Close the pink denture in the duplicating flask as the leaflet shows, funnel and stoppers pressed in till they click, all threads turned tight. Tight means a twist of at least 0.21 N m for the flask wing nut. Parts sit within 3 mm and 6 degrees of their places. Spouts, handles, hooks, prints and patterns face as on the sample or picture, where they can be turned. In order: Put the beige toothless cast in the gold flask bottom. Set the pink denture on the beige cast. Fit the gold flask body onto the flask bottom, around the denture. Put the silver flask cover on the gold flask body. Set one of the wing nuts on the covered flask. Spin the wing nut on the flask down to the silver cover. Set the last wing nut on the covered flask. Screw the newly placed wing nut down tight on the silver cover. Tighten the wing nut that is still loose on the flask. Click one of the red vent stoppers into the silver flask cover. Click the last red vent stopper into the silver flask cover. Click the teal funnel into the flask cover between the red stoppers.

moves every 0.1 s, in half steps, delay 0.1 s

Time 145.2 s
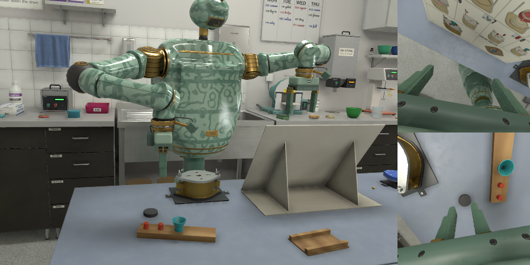C511 R474578467500600501494501400028e411511501 L596538551499600500412499452110e632482615

R469518388498590500500
R476542411498572500500
R486562436498550500500
R493572467498526500500
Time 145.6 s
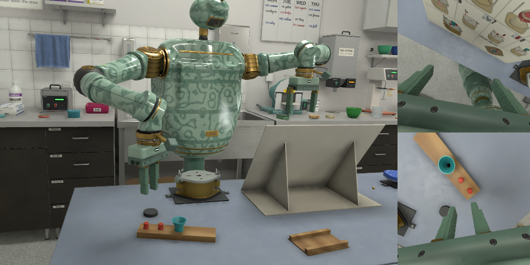C511 R469584450500600501447500415028e416513499 L596538551499600500412499452110e632482615

R497566486498510500500
R500542498
hold
hold
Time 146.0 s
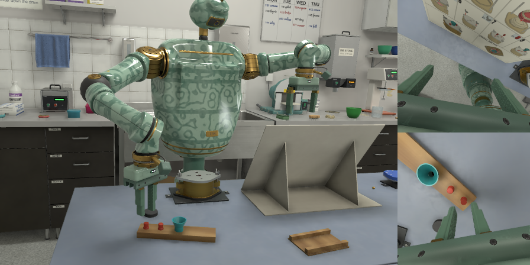C511 R468595447500600500440500420028e421520498 L596538551499600500412499452110e632482615

hold
R500518500
R500534500
R500540502
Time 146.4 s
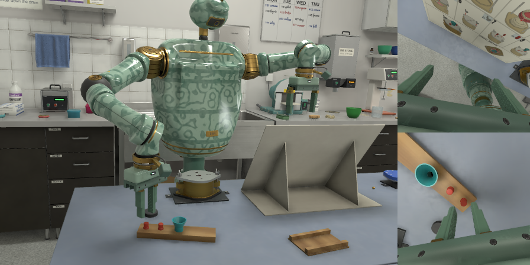C511 R468598447500600500440500420028e422520498 L596538551499600500412499452110e632482615

R500536502
R500528500
R500520500
R500508500
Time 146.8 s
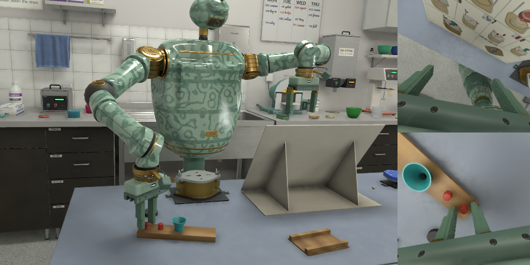C511 R468605447500600500440500420028e424525499 L596538551499600500412499452110e632482615

hold
hold
R500500500500500500479
hold
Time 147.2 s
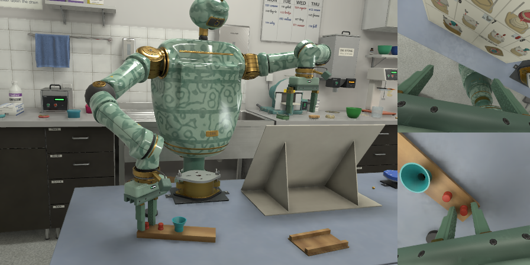C511 R468606447500600500440500420023e424525499 L596538551499600500412499452110e632482615

R500500502
hold
hold
R498500500
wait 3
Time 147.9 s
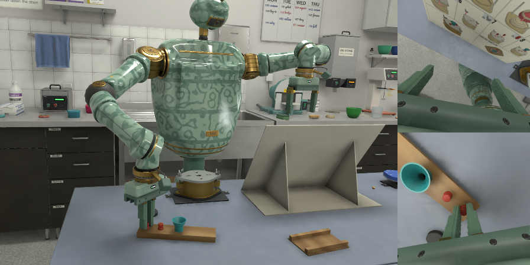C511 R468605447500600500440500420012e424525499 L596538551499600500412499452110e632482615

R500466502
R498430502
R498408502
R501406506500498500500
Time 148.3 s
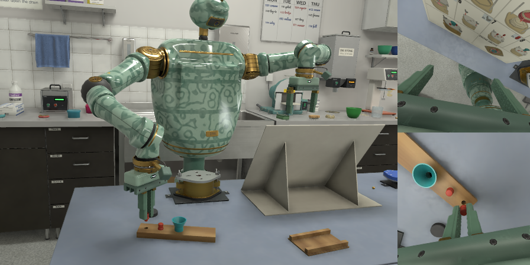C511 R468594447500600499440499420012e420519498 L596538551499600500412499452110e632482615

R510410518500492500500
R523420538502486500500
R540442567502474500500
R553464591500462500500
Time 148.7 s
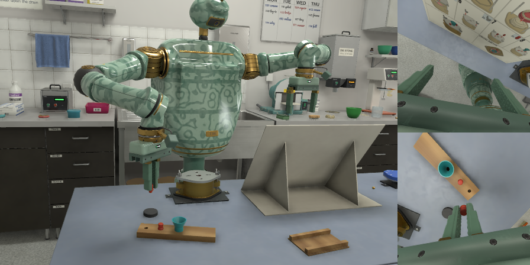C511 R472578452500600499446499416012e417513498 L596538551499600500412499452110e632482615

R562484605500456502500
R568496610502454502500
R570502611502454502500e524502488
R568504614502454500500
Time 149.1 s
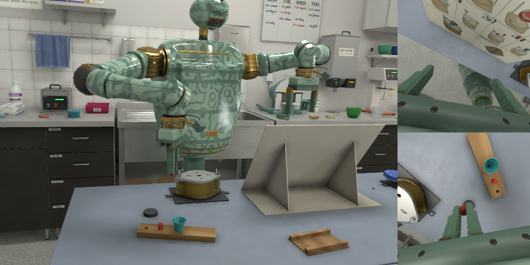C511 R487575476499600499479499402012e418512498 L596538551499600500412499452110e632482615

R568504614502454500500
R568506612502454500500
R564518603502456500500
R557530590500462500500
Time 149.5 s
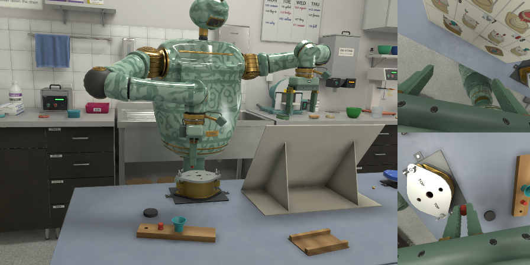C511 R499576496500600499508499400012e425514495 L596538551499600500412499452110e632482614

R538546561500474500500
R520554533502486500500
R507538513
hold
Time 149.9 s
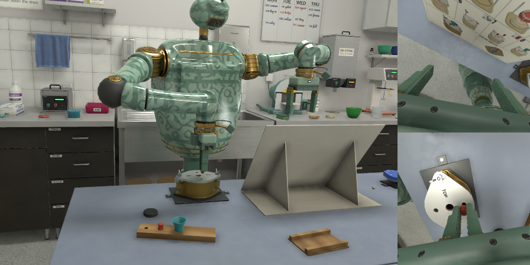C511 R506586507500600500524500403012e436521494 L596538551499600500412499452110e632482615

hold
hold
R493502497
R489506496
R491510498
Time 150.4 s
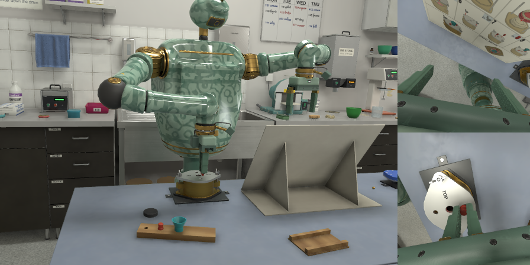C511 R506587507500600500524500403012e435522495 L596538551499600500412499452110e632482615

R498514498
R500516500
R500514500
R500516500
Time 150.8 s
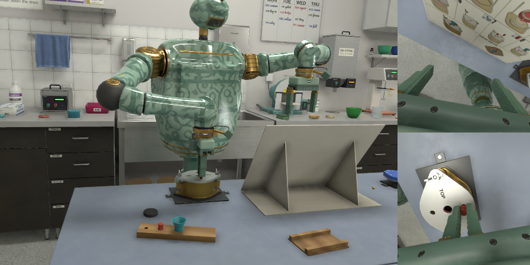C511 R505590507500600500524500403012e434523495 L596538551499600500412499452110e632482615

R500516500
R498520500
R498524498
R498530498
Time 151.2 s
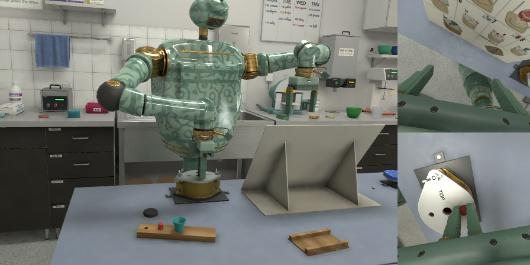C511 R505591507500600500524499403012e434524495 L596538552499600500412499452110e632482615

R498532498
hold
hold
R498520498
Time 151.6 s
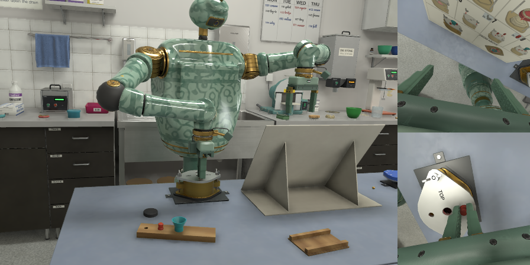C511 R505591507500600500524500403012e434524495 L596538552499600500412499452110e632482614

R498508500
R498502500
R498498500
Re503490497
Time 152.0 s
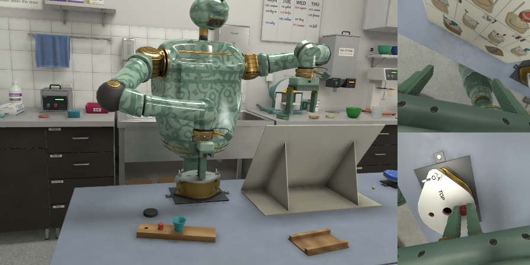C511 R505591507500600500524500403012e434524495 L596538551499600500412499452110e632482615

hold
hold
hold
R500498500498500500514
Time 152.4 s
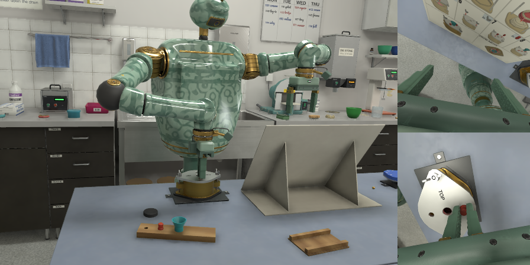C511 R505591507500600500524500403012e434523495 L596538551499600500412499452110e632482615

hold
R500500500
hold
hold
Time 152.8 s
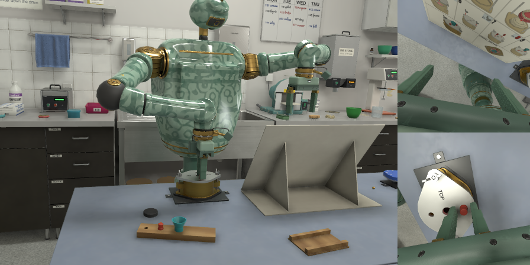C511 R505591507500600499524499403026e435523495 L596538551499600500412499452110e632482615

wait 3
R498466498
R494438491500504500500
R482436465500516500500
R469454435502528500500
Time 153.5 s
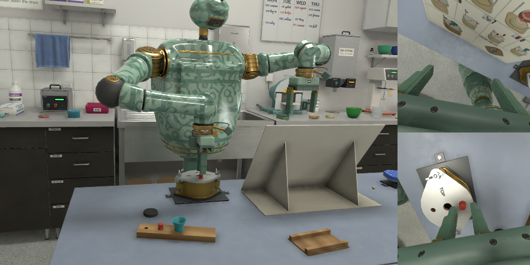C511 R505584506500600499523499403026e434519494 L596538551499600500412499452110e632482615

R459474409502538500500
R454488395500544500500
R453498392500546500500
R453500390500546500500
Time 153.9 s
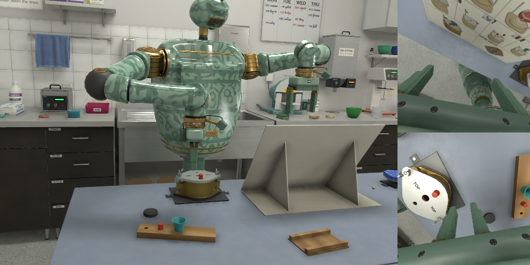C511 R496578486500600500494500400026e423514496 L596538551499600500412499452110e632482615

R450500388500546500500
R453502390498546500500
R453512392498544500500
R456524397498542500500
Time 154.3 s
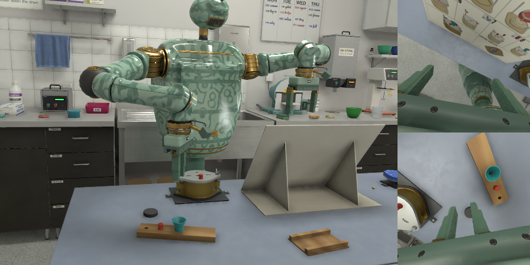C511 R485579462500600500461500408026e422514496 L596538551499600500412499452110e632482615

R465544418498534500500
R477560442498524500500
R487568468498512500500
R495562487
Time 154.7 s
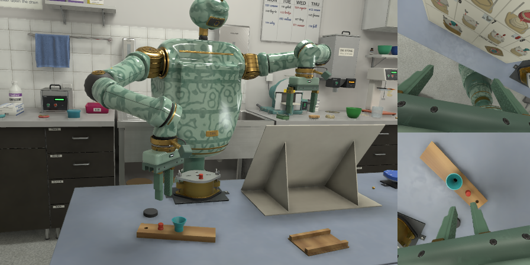C511 R478589447500600501442500419026e427519496 L596538551499600500412499452110e632482615

R502540498498502498500
hold
R500502502498500500500
hold
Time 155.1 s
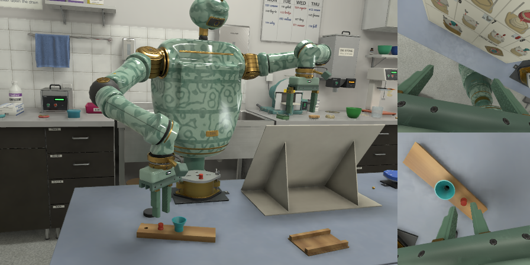C511 R478596446500600500441500420026e429522496 L596538551499600500412499452110e632482615

R500502502
R500516502
R501530504
R498536502
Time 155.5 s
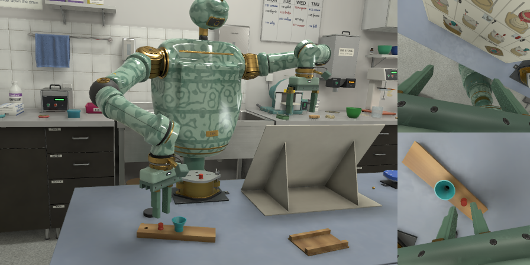C511 R478598446500600500441500419026e429523497 L596538551499600500412499452110e632482615

R498534500
R500528500
R502518502
R500510500
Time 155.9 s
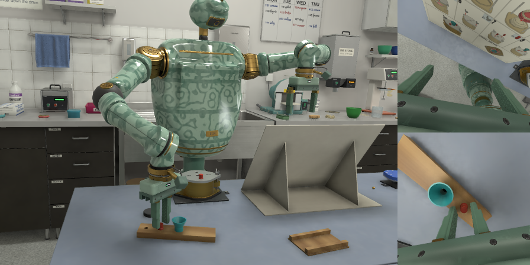C511 R478604447500600500441500419026e431526497 L596538551499600500412499452110e632482615

R500502500
hold
R500498502500500500481
hold
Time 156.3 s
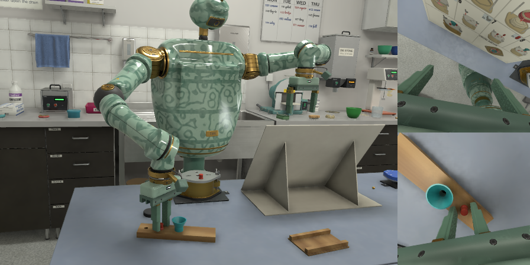C511 R478606447500600500441500419026e432527497 L596538551499600500412499452110e632482615

hold
R498500500
hold
hold
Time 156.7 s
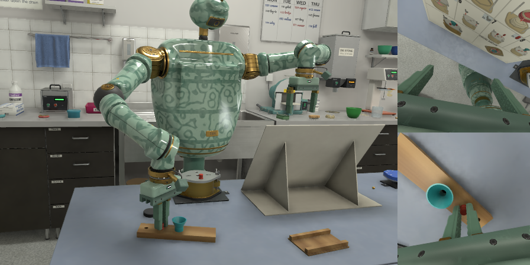C511 R478605447500600500441500419012e431527497 L596538551499600500412499452110e632482615

hold
R500466500
R498432502
R498412502
R499410506502498500500
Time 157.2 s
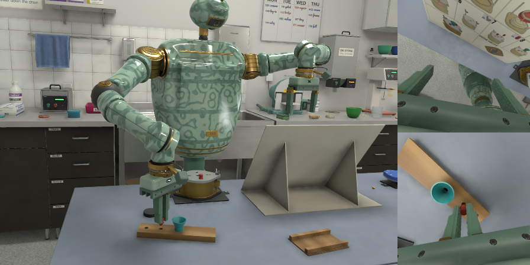C511 R478599446500600499441499419012e429523497 L596538551499600500412499452110e632482615

R504412518502490500500
R510420537500482500500
R519438567500466502500
R525458595500452502500e469474507
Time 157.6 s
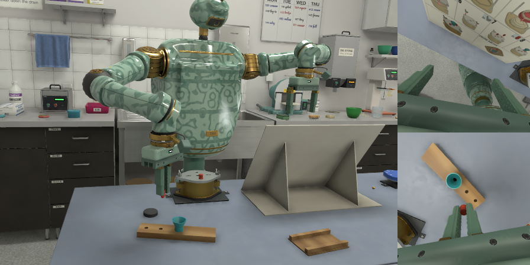C511 R480579452500600499449499414012e421513496 L596538551499600500412499452110e632482615

R532480614502442502500e477480505
R535496621502438500500
R536502623502438500500
R536504623502438502500
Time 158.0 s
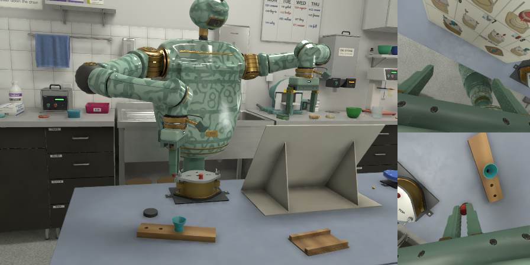C511 R487575475500600499488499401012e418511497 L596538551499600500412499452110e632482615

R536504623502436502500
R538504625502436500500
R538504623500436500500
R535508621500438502500
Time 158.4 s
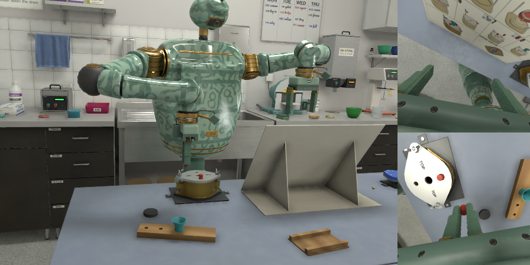C511 R494575500500600499533499405012e424513495 L596538551499600500412499452110e632482615

R534518613502442502500
R528530598502450500500
R519546565502466500500
R509552533502482500500
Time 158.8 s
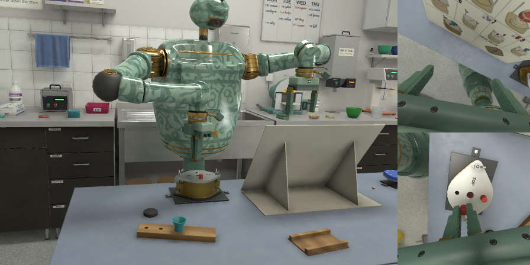C511 R501580522500600499566500425012e436518493 L596538551499600500412499452110e632482614

R503536512
hold
hold
hold
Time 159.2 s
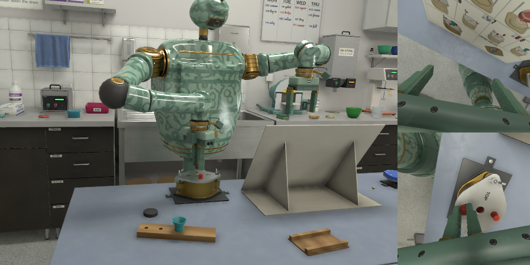C511 R502586525500600500570500428012e437521494 L596538551499600500412499452110e632482615

hold
R499502494
R498506490
R498512492
R500514498
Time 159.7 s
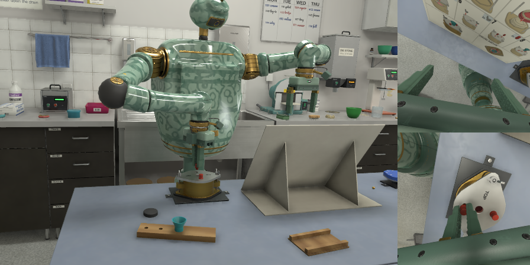C511 R502587523500600500570500428012e436522494 L596538551499600500412499452110e632482615

R500516500
R500516500
R500516500
R502516500
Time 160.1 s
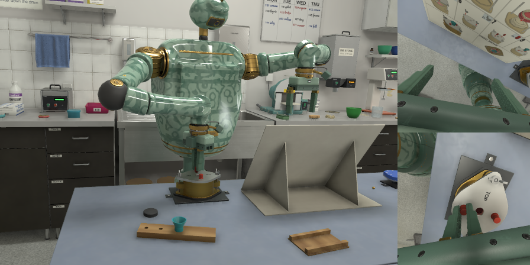C511 R501590523500600500570500428012e436523495 L596538551499600500412499452110e632482615

R500520500
R500526498
R500530498
R500532498e501510504
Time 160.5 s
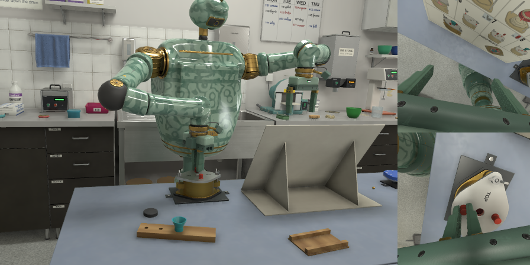C511 R501591523500600500570500428012e435523495 L596538552499600500412499452110e632482614

hold
hold
hold
hold
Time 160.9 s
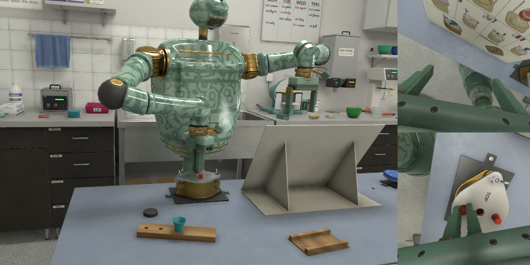C511 R501591523500600500570500428012e436522495 L596538552499600500412499452110e632482614

R500520500
R500510500
R500504500
R500500500
R500498500
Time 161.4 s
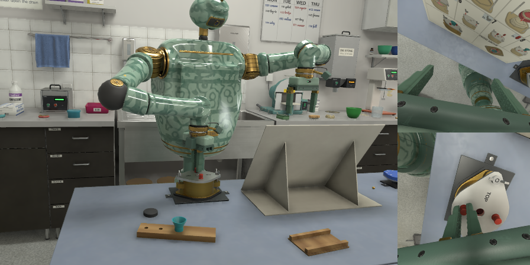C511 R501591523500600500570500428012e436523495 L596538551499600500412499452110e632482615

hold
hold
R500500500500500500514
hold
hold
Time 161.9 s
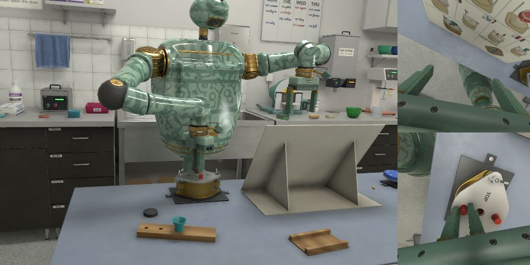C511 R501591523500600500570500428026e435522495 L596538551499600500412499452110e632482615

hold
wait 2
R500468498498502500500
R498440490498506500500
R494438464500520500500
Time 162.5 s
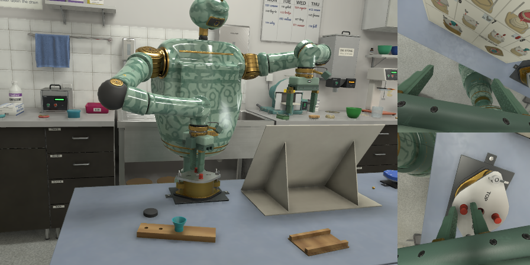C511 R501586523500600499569500428026e435519494 L596538551499600500412499452110e632482615

R489454433502536500528
R487472405500550500500
R486488390500558500500
R484496385500560500500
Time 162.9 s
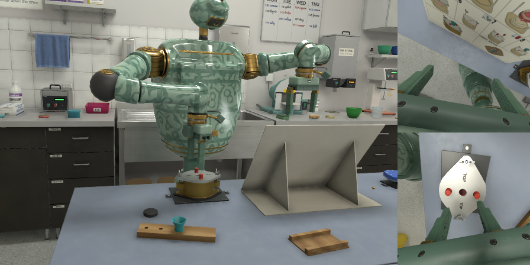C511 R499578510500600500551500414054e429515494 L596538551499600500412499452110e632482615

R484500385500562498500
R484500385498562498500
R484500383498562500500
R484500383500562500500e509496496
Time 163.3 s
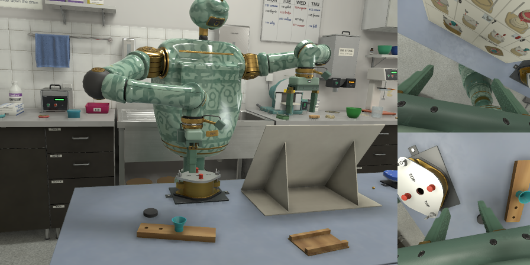C511 R496578486500600500508500400054e424515496 L596538551499600500412499452110e632482615

R486502382498562498500e521496491
R486508384498560498500
R485518389498558500500
R488536410498548500500
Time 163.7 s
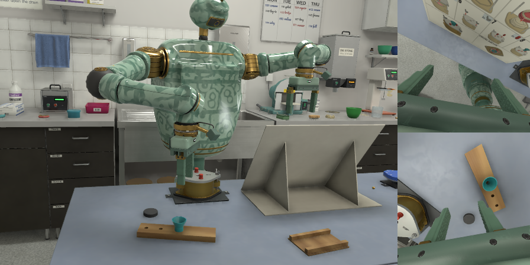C511 R492579461500600500464500407054e428514494 L596538551499600500412499452110e632482615

R493554434498534500500
R498564462498518500500
R500560484498508500500
R500540498
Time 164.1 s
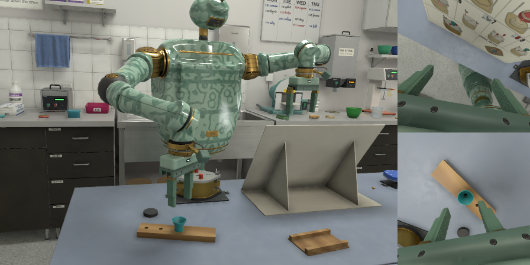C511 R490591446500600501440501420054e438521494 L596538551499600500412499452110e632482615

hold
hold
hold
R502524500
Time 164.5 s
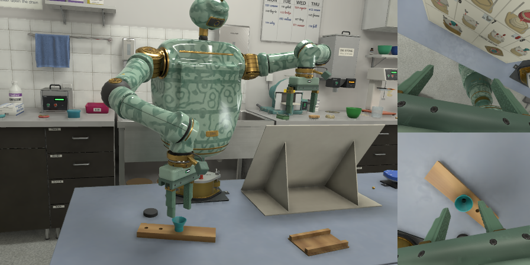C511 R490594446500600500440500420054e438522494 L596538551499600500412499452110e632482615

R502544500
R502540502
R502522500
R500510500
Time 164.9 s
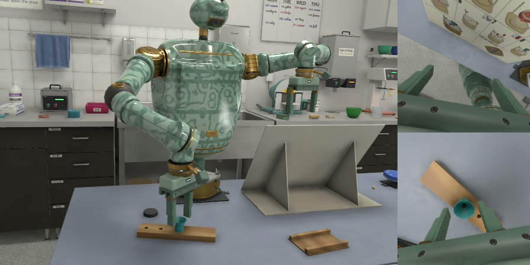C511 R490601446500600500440500420054e441526495 L596538551499600500412499452110e632482615

hold
hold
R500498500500500500474
hold
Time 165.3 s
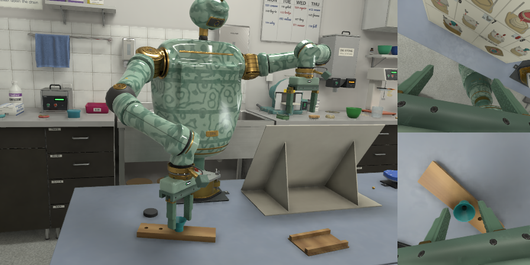C511 R490602446500600500440500420048e441526495 L596538551499600500412499452110e632482615

hold
hold
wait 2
R498464502
R498430502
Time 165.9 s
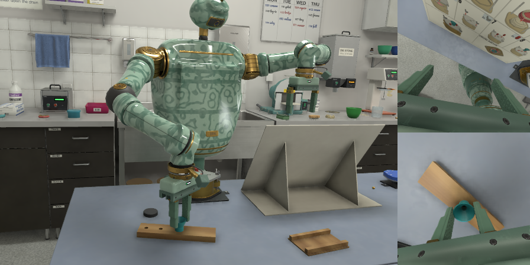C511 R490599446500600500440500420037e440525495 L596538551499600500412499452110e632482615

R498410502
R499408506
R502410520500494500500
R507420539500486500500
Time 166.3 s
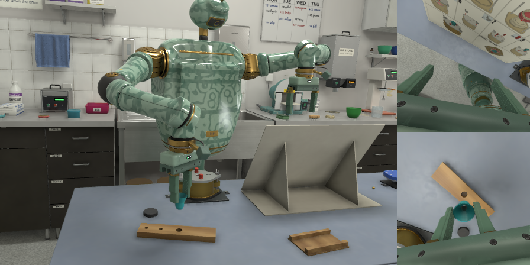C511 R491580447500600499441499419037e434515493 L596538551499600500412499452110e632482615

R514440573500474500500
R520460600502464502500
R522480618502458502500
R524496626502454502500
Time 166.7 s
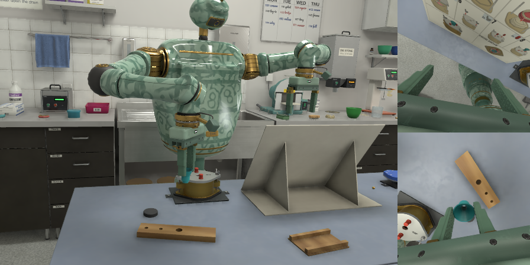C511 R495571465500600499461499408037e428511494 L596538551499600500412499452110e632482615

R525504630502454502500
R527504629502454502500
R526504627502452500500
R526506627502452500500
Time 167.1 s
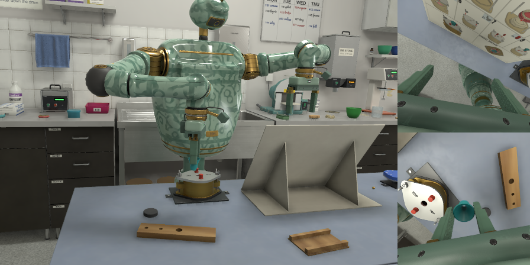C511 R500571492500600499494499400037e428513494 L596538551499600500412499452110e632482615

R525514621502456500500
R522524610502460502500
R517540578500472502500
R510548545500484500500
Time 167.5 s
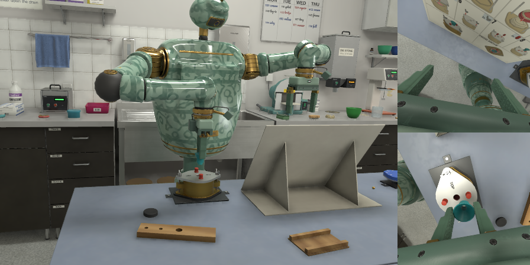C511 R505576514499600499521499402037e436517493 L596538551499600500412499452110e632482614

R504534520
hold
hold
hold
R491508498e490494500
